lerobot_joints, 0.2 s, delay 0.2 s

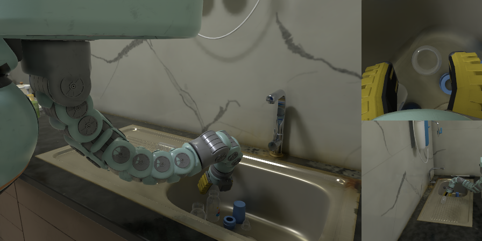R joints 10 13 24 16 69 -34 -73, 646 -159 126, 33 38 -87, 76 -64 1, 54. Torso joints 542. Camera -72 -527 580, 79 55 -28, 58 -82 1
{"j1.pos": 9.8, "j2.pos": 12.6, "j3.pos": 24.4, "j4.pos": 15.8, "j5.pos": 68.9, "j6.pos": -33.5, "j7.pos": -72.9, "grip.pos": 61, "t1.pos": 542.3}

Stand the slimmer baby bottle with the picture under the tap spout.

{"j1.pos": 7.6, "j2.pos": 13.0, "j3.pos": 22.9, "j4.pos": 13.8, "j5.pos": 64.4, "j6.pos": -32.2, "j7.pos": -77.6, "grip.pos": 28, "t1.pos": 542.3}
